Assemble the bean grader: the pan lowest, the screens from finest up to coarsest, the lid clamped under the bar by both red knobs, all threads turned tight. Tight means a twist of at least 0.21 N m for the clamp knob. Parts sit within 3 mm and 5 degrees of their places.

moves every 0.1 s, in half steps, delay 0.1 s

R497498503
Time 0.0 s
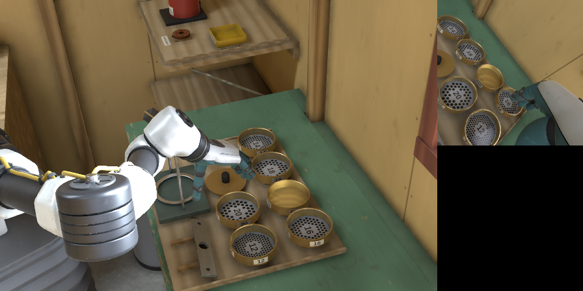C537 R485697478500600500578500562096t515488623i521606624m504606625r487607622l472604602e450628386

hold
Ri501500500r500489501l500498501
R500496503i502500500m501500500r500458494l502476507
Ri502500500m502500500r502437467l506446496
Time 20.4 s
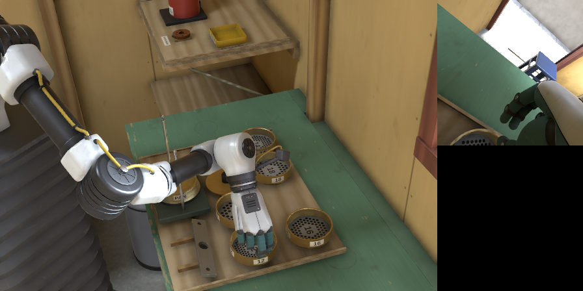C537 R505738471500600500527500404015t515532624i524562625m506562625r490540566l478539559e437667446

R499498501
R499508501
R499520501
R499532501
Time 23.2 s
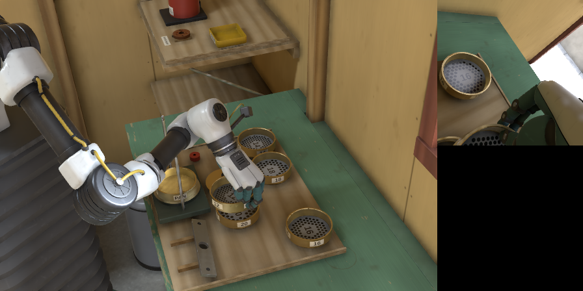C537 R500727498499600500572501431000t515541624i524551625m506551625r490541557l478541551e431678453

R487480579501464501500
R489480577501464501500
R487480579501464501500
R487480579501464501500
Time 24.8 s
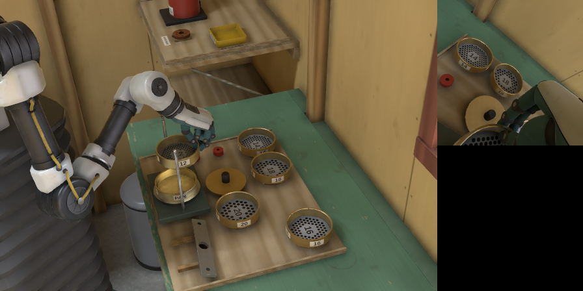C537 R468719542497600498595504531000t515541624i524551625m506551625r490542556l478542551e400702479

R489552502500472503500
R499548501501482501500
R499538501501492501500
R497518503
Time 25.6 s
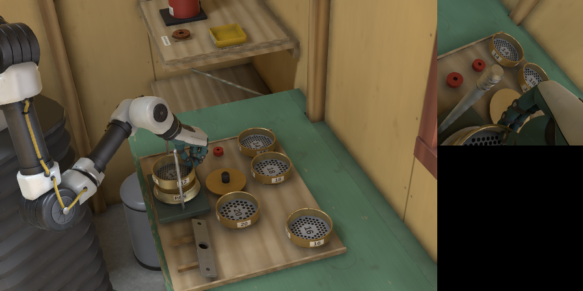C537 R464732542496600498586505551000t515540624i524551625m506551625r490542556l478542551e395701471

R504514504
R501514504
R498512504
R499510501
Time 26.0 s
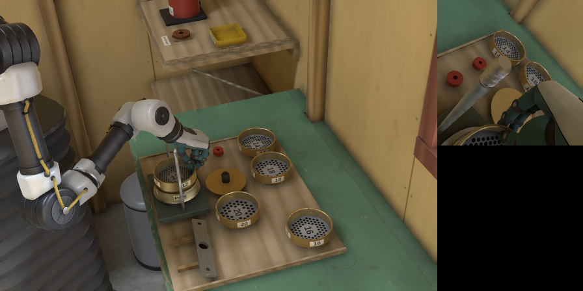C537 R465735542496600498586505551000t515540624i524551625m506551625r490542556l478542551e395701471

R500506503
R500502503
hold
hold
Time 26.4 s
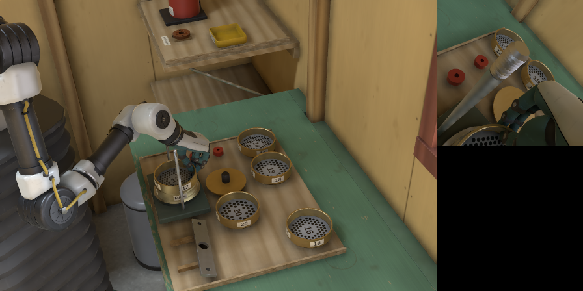C537 R465737542496600498586505550000t515540624i524551625m506551625r490542556l478542551e394701472

R499500501t505531484i495484492m499486492r500501500
Rt501511496i498494498m500495498
R499496501t500499500i501501500m501501500r500499500
R499490501i501501500m501501500r500499500
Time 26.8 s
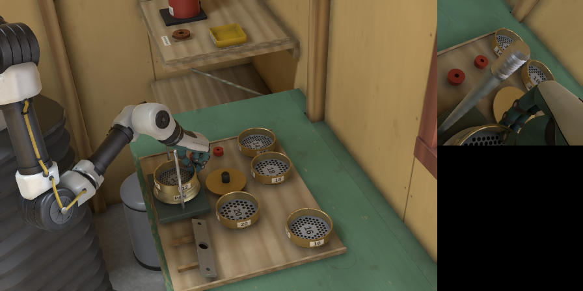C537 R465737542496600498586505551000t514539624i523552626m506552625r490543556l478542551e394701472

R499472501t500498500i500503500m500503500
R500454503500498500500t500496500i500506500m500505500
R507436510500494500500t500492500i500510500m500509500r500498503l500500503
R516432521500490500500t500494500i500508500m500507500r500499506l501498505
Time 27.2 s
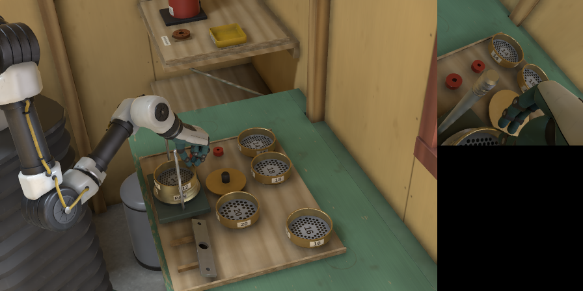C537 R465730542496600498586505551006t515535624i524556625m506556625r490542557l478542551e396701471

R539462543501486499500t500497500i500504500l501497506
R562498566501484499500r500500503l500499503
R572516577500484497500r500500502l500500502
R572518580500484497500r500500502l500500502
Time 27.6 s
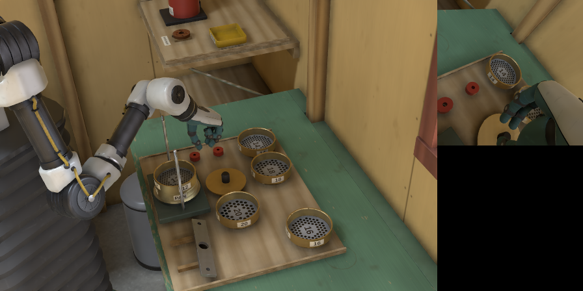C537 R475725553497600498580504560016t515531624i524562625m506562625r490540562l478540557e407701479

R571516579501484499500
R571516576501482499500r500500502
R573516575503482497500r500500502
R571516576503484497500l501499501
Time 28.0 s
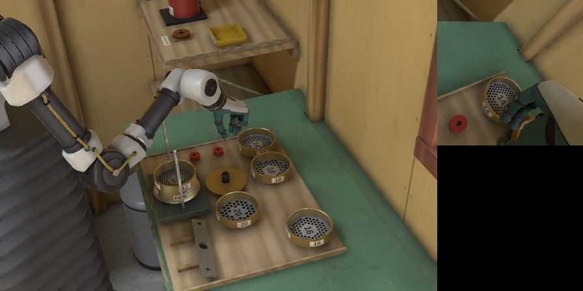C537 R491729570497600498571503570016t515531624i524562625m506562625r490540565l478540559e418699498

R571516576502484496500
R570516574502484496500
R560514567503486497500
R554512559503486497500
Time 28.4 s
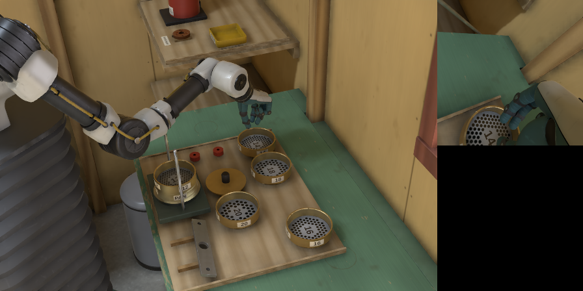C537 R507733586499600499562502579016t515531624i524562625m506562625r490540566l479539560e429691517

R542514543502490496500
R525518528500494497500
R511516515
R501506504501498499500
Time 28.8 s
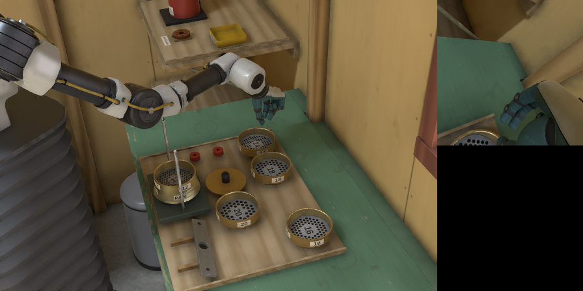C537 R516737595499600499556501583016t515531624i524562625m506562625r490540566l479539560e437679530

hold
hold
hold
hold
hold
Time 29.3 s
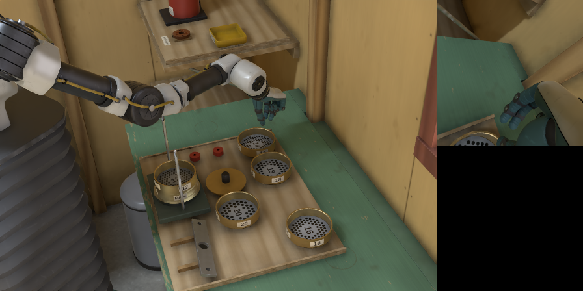C537 R516738595500600500556500583016t515531624i524562625m506562625r490540566l479539560e438678531

R494496497
hold
hold
hold
R497506500
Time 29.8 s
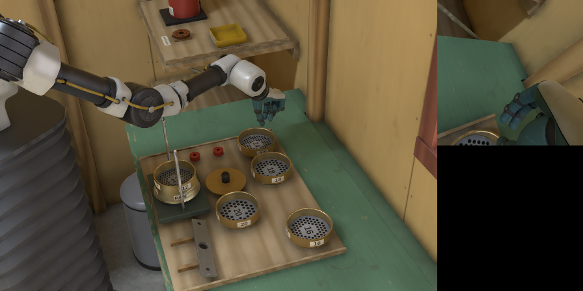C537 R515738595500600500556500583016t515531624i524562625m506562625r490540566l479539560e437678531

R497520500501502499500
R497532500
R497538500t500504500i499495500m500495500
R497532500
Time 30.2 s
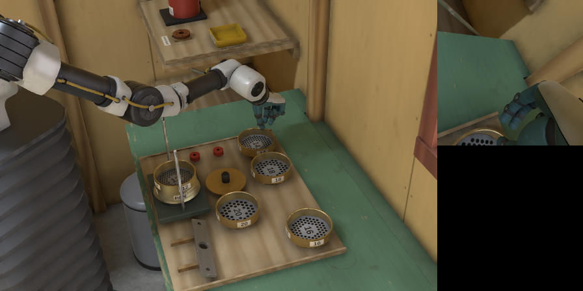C537 R516744595500600500557500582016t515531624i524562625m506562625r490540566l479539560e438677533

R496522498t500504500i500494500m500495500
R496508498t500504500i500494500m500495500
R496500498t500504500i500494500m500495500
Rt500504500i500495499m500495500
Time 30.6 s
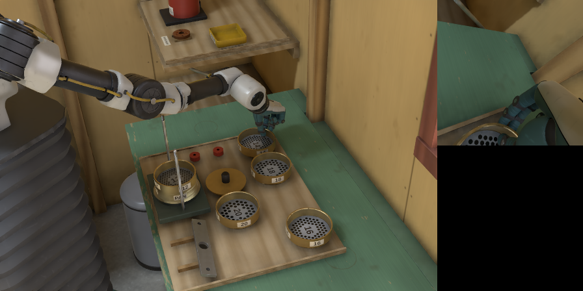C537 R515749595500600500556500583005t515536624i524556626m506556625r490540566l479539560e439675534

Rt500504500m500496500
Rt501507498i499495498m500496498
Rt503523489i496488495m499489493r500500498l500500498
R496492498t505537479i494481491m498483488r500500497l500500497
R497484500t506540475i494479489m497481487l501500497
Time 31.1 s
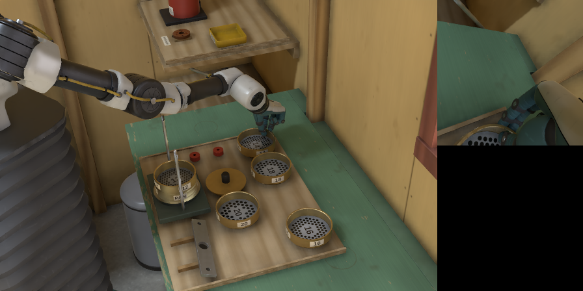C537 R516749595500600500557500582000t515539624i524551625m507552625r490540566l479539559e439675534

R497468500t506539476m497481488r500500497l501501497
R494452497r500500497
R491432490l500500498
R481422479497502500500r499500497l500500498
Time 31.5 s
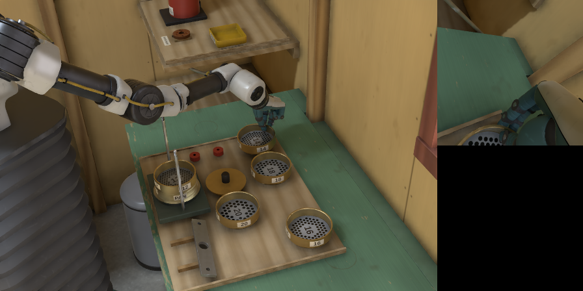C537 R515743595500600501557499582000t515540623i524550625m506551624r491540562l480540555e437678531

R465438459
R449466438499502501500r500501497l500501498
R437478424497504503500
R432476419
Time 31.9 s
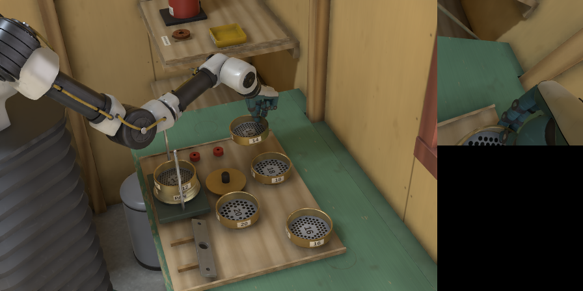C537 R509731586501600499558500582000t515540623i524550625m506551625r490540559l479540553e432688518

R431476417499502501500r499501498l500501499
R431476417498502504500
R431476417498504504500
R431478417497504503500r500502499l500501499
